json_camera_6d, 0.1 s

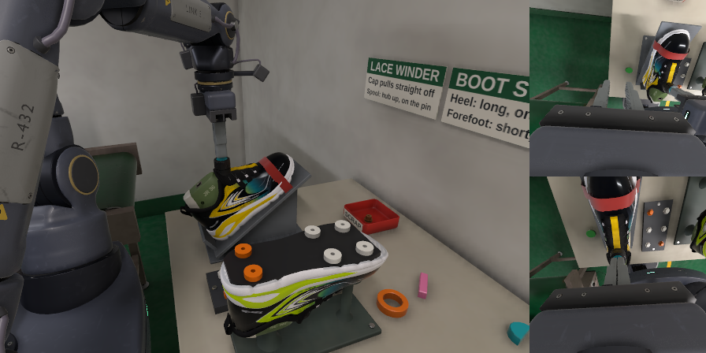R -87 -52 621, 2 90 43, 33 40 -86, 0. L -120 -185 735, 20 86 47, 33 40 -86, 28. Base. Camera 1247, -2 -90 -43
{"right": {"position": [-0.087, -0.052, 0.621], "rotation": [0.944, -0.160, 0.288, 0.329, 0.400, -0.855], "gripper": 0.000}, "left": {"position": [-0.120, -0.185, 0.735], "rotation": [0.923, -0.326, 0.204, 0.329, 0.395, -0.858], "gripper": 0.028}, "base": [0.000, 0.000, 0.000]}

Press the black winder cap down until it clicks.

{"right": {"position": [-0.087, -0.052, 0.621], "rotation": [0.944, -0.161, 0.288, 0.329, 0.400, -0.855], "gripper": 0.000}, "left": {"position": [-0.120, -0.186, 0.735], "rotation": [0.923, -0.326, 0.204, 0.329, 0.395, -0.858], "gripper": 0.028}, "base": [0.000, 0.000, 0.000]}
